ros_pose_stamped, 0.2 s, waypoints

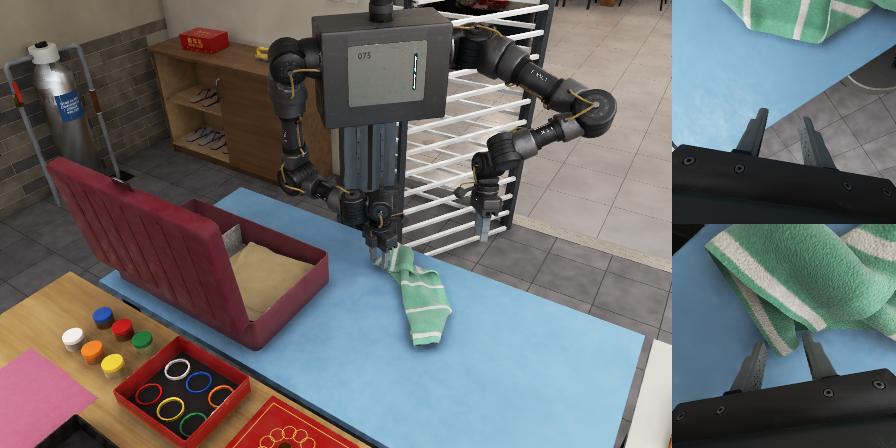R 239 -39 29, 0 0 -100, 88 47 -1, 44. L 342 238 162, 26 -9 -96, -96 9 -27, 39. Base. Camera 1505 -364 1104, -80 12 -58, 17 98 -3
right_pose: {position: {x: 0.2394, y: -0.0388, z: 0.0292}, orientation: {x: -0.515, y: -0.857, z: 0.003, w: 0.001}}
right_gripper: {position: 0.0438}
left_pose: {position: {x: 0.3417, y: 0.2375, z: 0.1620}, orientation: {x: -0.664, y: 0.735, z: -0.122, w: 0.068}}
left_gripper: {position: 0.0389}
base: {forward: 0.0000, left: 0.0000, turn_left: 0.000}

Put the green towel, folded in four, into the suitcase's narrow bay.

right_pose: {position: {x: 0.2392, y: -0.0383, z: 0.0277}, orientation: {x: -0.514, y: -0.858, z: 0.002, w: 0.001}}
left_pose: {position: {x: 0.3416, y: 0.2375, z: 0.1621}, orientation: {x: -0.664, y: 0.735, z: -0.122, w: 0.068}}
